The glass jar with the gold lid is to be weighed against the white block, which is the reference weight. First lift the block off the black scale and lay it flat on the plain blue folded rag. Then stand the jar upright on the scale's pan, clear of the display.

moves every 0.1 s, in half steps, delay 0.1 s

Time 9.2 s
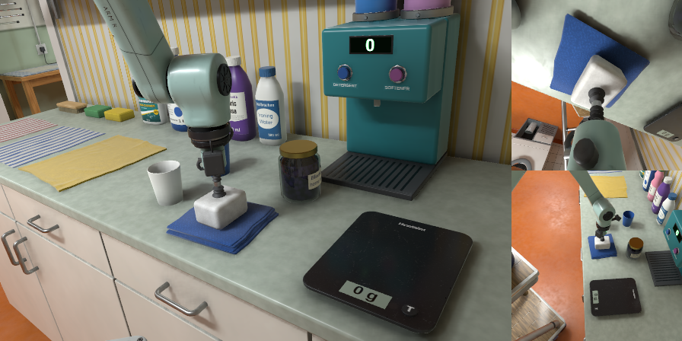C523 R480576407500600500599500512040e448449365

R499486499
R499470499
R501452499
R506436500
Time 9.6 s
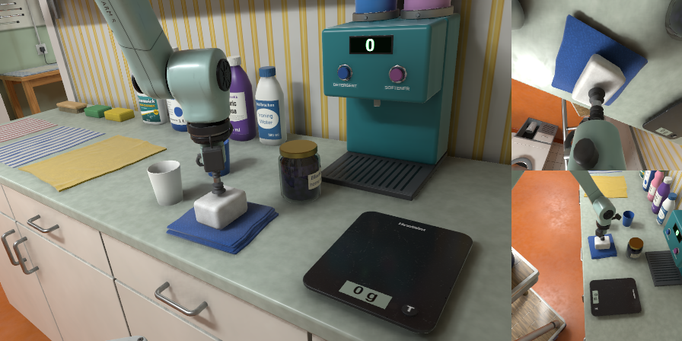C523 R480573407500600500599500512040e448447363

R518428508
R535426520
R554440529
R571460538
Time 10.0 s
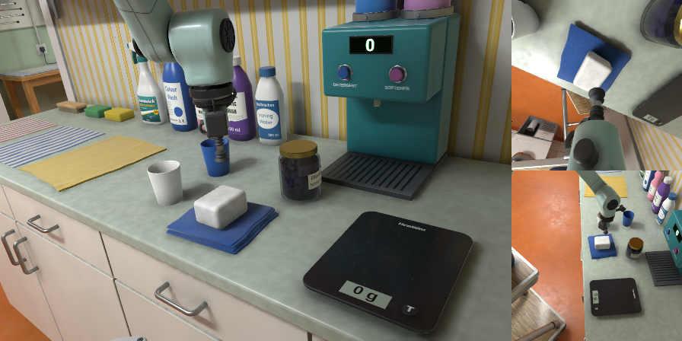C523 R484559409500600500599500512040e448440356

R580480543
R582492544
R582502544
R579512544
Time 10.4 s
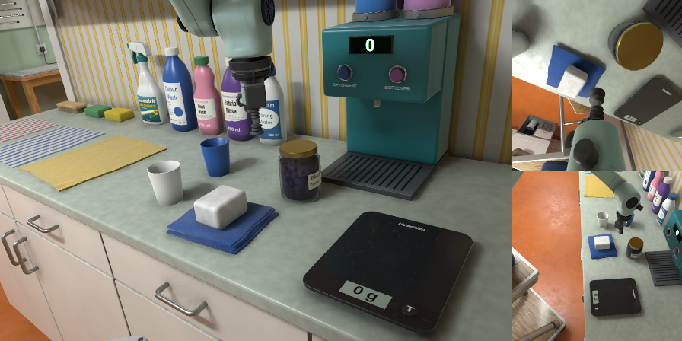C523 R501553419500600499599500512040e458446359

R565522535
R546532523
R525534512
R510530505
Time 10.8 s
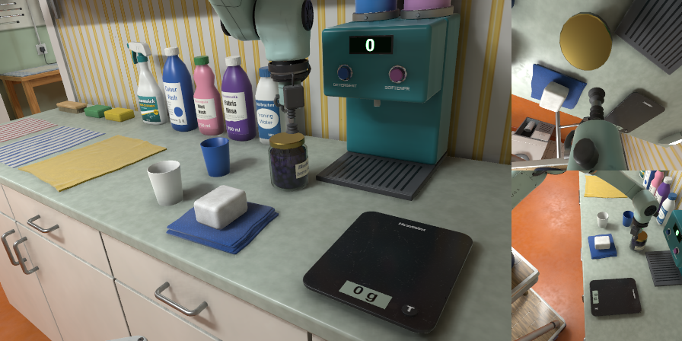C523 R515559427500600499599501512040e467457365

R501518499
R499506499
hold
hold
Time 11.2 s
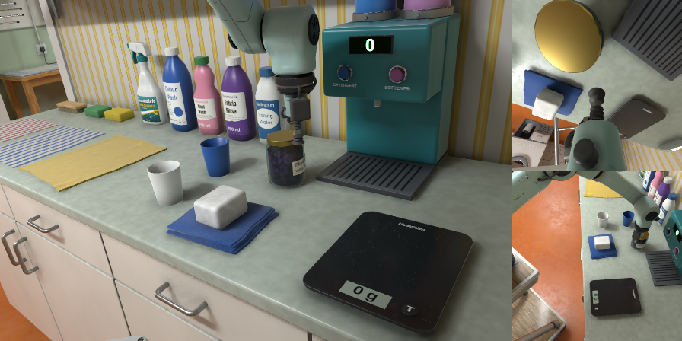C523 R517564428500600500599500512040e469461367

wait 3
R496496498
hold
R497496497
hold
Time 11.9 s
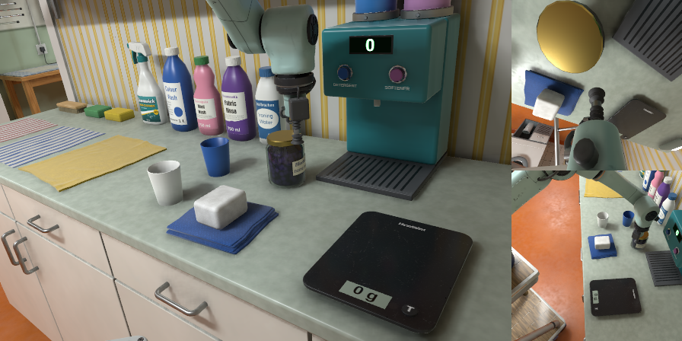C523 R517563428500600500599500512040e469461367

hold
R494496511
R489496526
R484498539
R481498547
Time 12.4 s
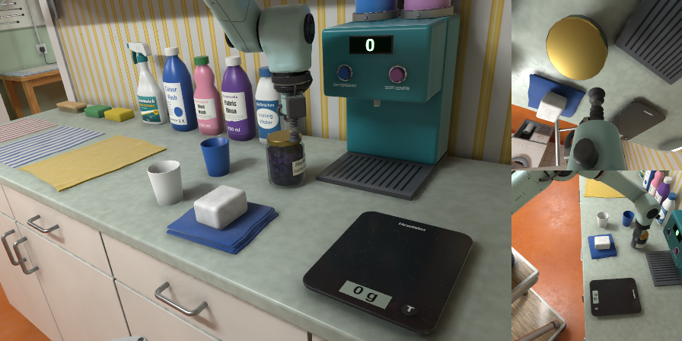C523 R515563432500600500599500512040e468462368

R481496550
R484496545
R487496533
R491498522
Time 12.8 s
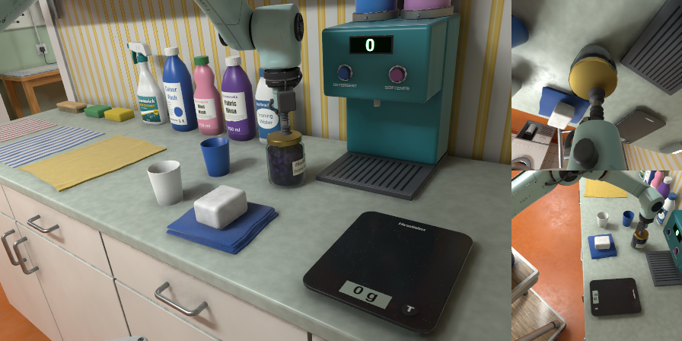C523 R512563443500600500599500512040e467469373

R495498510
R497498503
R499496499
hold
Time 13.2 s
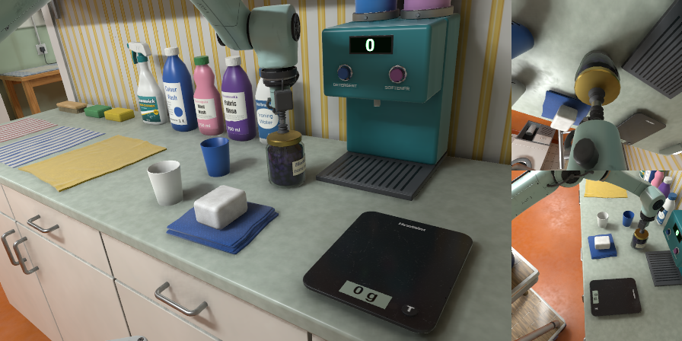C523 R511563445500600500599500512040e466471374

hold
hold
hold
R500498497
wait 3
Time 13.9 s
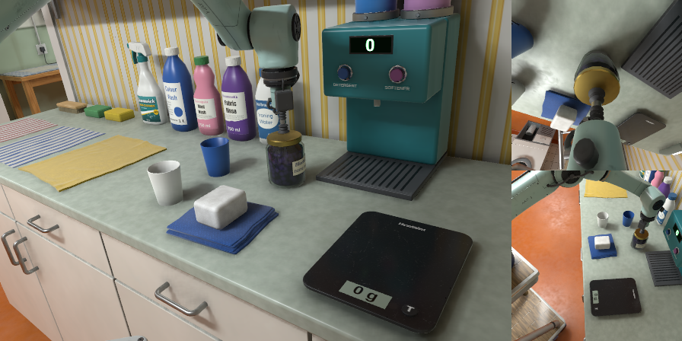C523 R511563445500600500599500512040e466471374

R499498499500500500460
R499504499
R500508497
R499508496
R497508497
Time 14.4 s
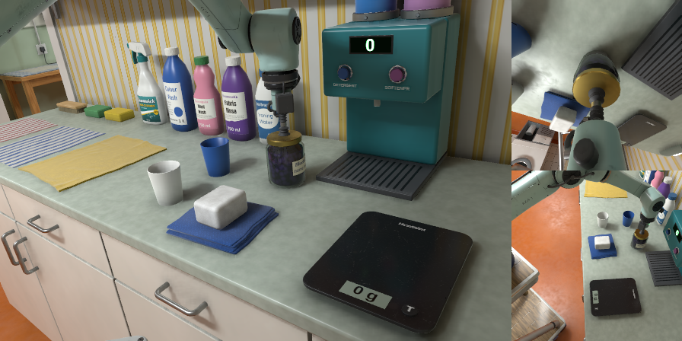C523 R512565445500600499599500512000e467472375

R499508499
R499496499
hold
hold
hold
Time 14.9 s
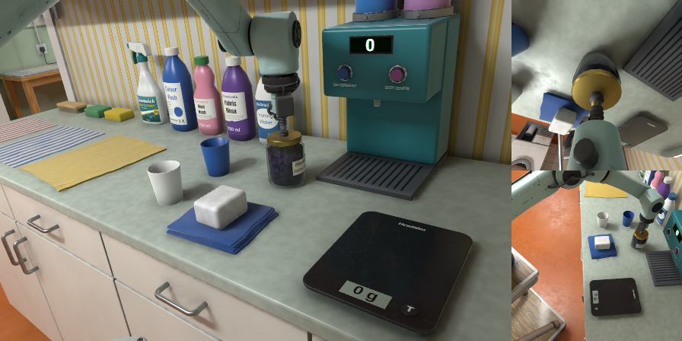C523 R511566445500600500599500512000e467473375

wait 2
R499494499
R499484499
R500468497
R505448490
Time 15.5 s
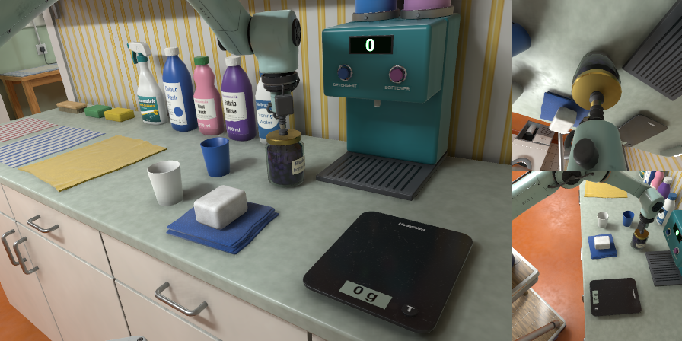C523 R511565445500600499599500512000e467472375

R509434478
R519436453
R528446430
R536466415
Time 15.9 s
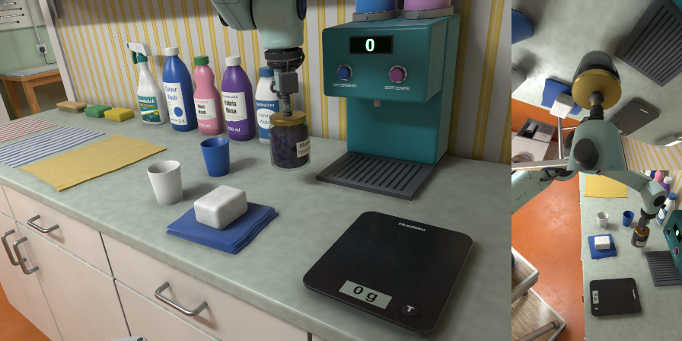C523 R515553438500600500599500512000e467463370

R539482410
R538492408
R538494408
R539494410
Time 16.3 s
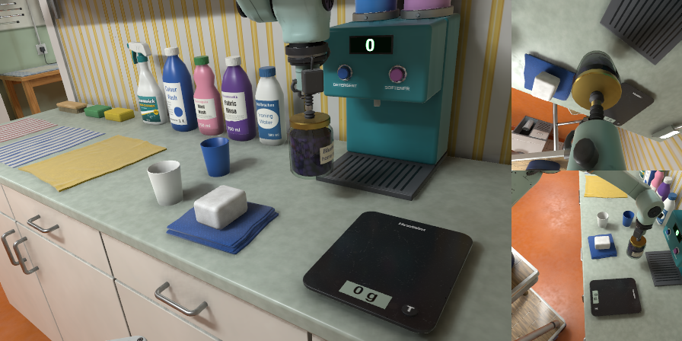C523 R523550418500600500599500512000e470452360

R539492410
R538494408
R538494408
R538494408
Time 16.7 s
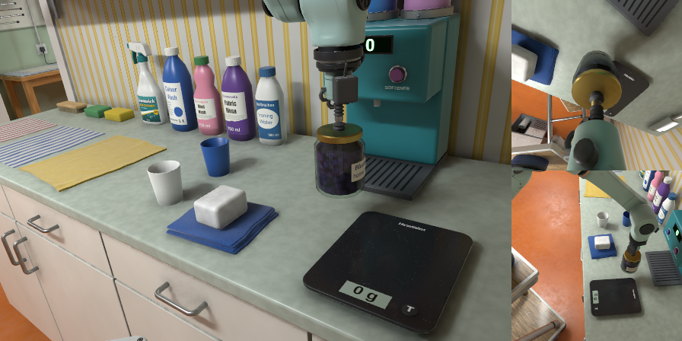C523 R532551398500600500599500512000e474445351

R538494408
R538500411
R536508415
R528518433
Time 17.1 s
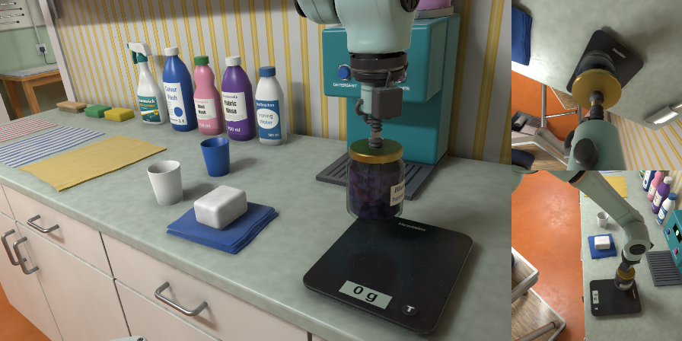C523 R540551379500600500599500512000e479441342

R519526453
R510528475
R502522490
R497508497
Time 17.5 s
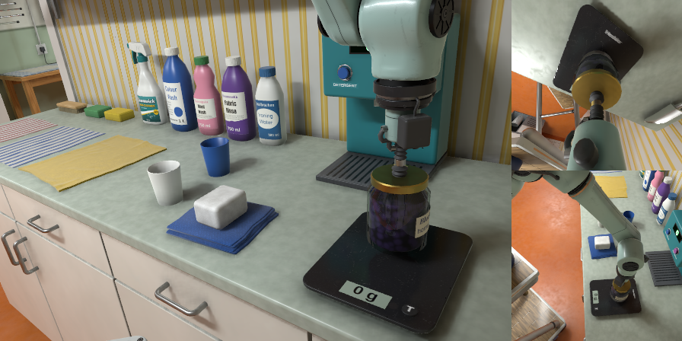C523 R544558370500600500599500512000e484443339

R497498497
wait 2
R500496500
R500502500
R499506499
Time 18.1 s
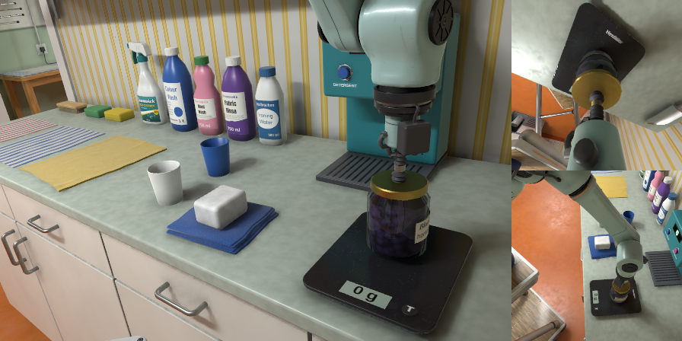C523 R544559370500600500599500512000e485444340

R500506497
R500504497
R499504499
R499494499
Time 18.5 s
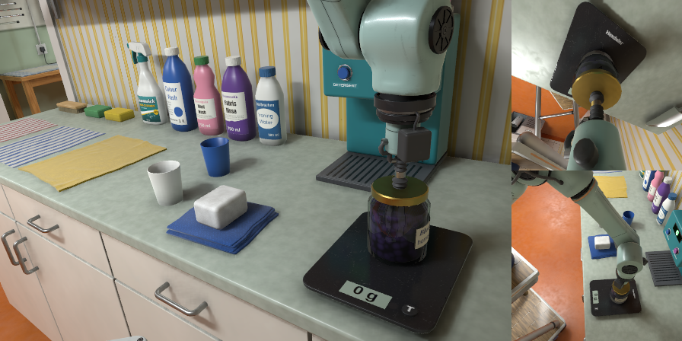C523 R544561370500600500599500512000e486445341

hold
hold
hold
hold
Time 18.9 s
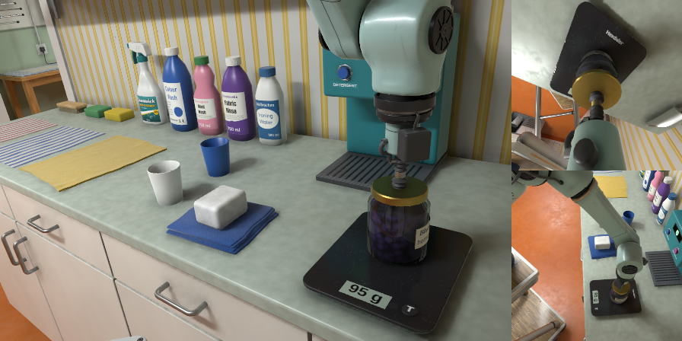C523 R544561370500600500599500512000e486445341

hold
R499498499501500499530
hold
hold
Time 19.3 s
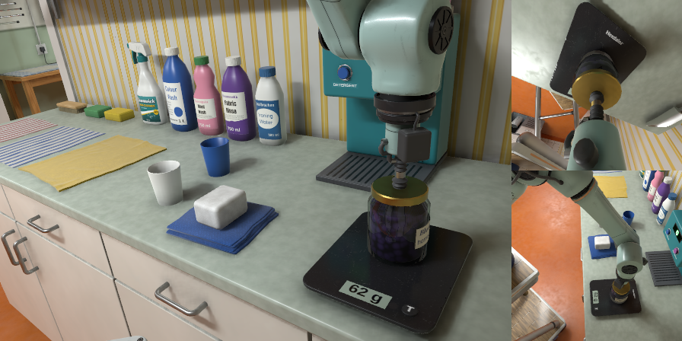C523 R544561370500600500599500512000e486445341

hold
R497494497
R497478497
R497460497
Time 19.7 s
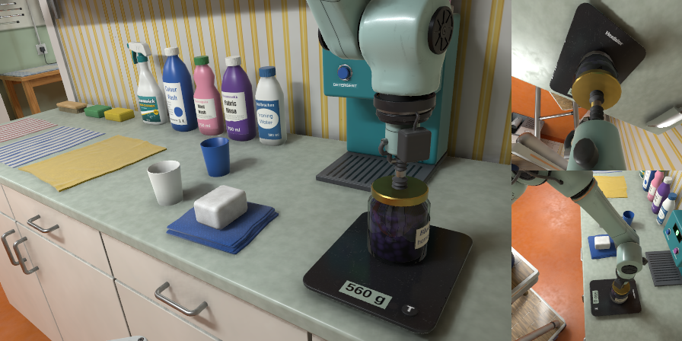C523 R545561370500600500599500512040e485445340

R497440497
R499424499
R499416499
R497420497
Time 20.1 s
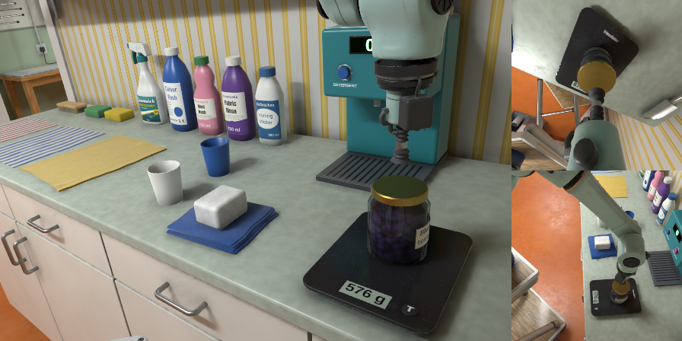C523 R544549370500600500599500512040e481439336

R497434497
R499450499
R499472499
hold
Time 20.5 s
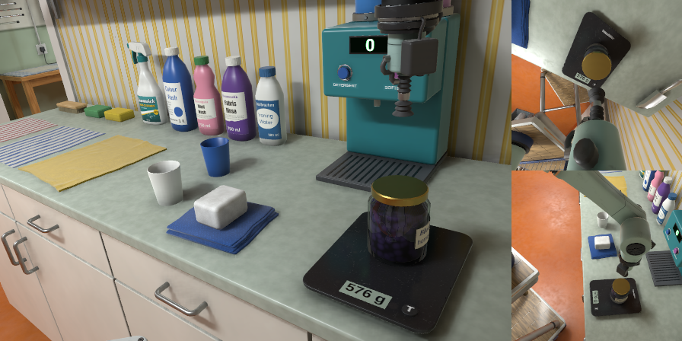C523 R544535370500600500599500512040e476433331

hold
hold
hold
hold
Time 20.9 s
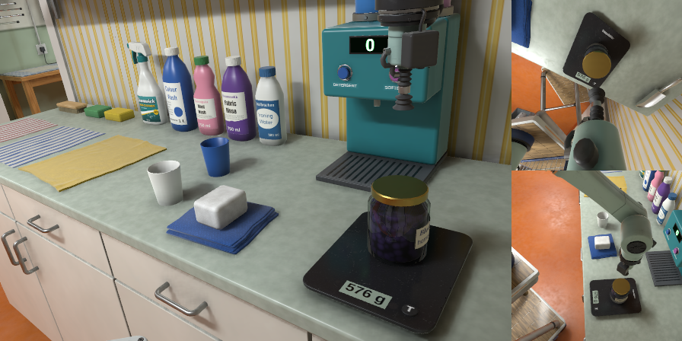C523 R544534370500600500599500512040e476433331

R497496497
hold
hold
hold
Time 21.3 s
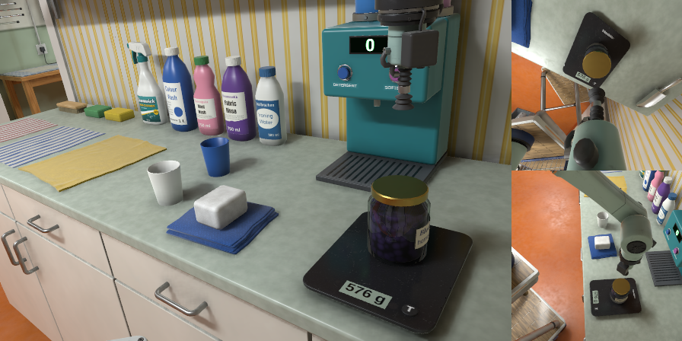C523 R544534370500600500599500512040e476433331

done
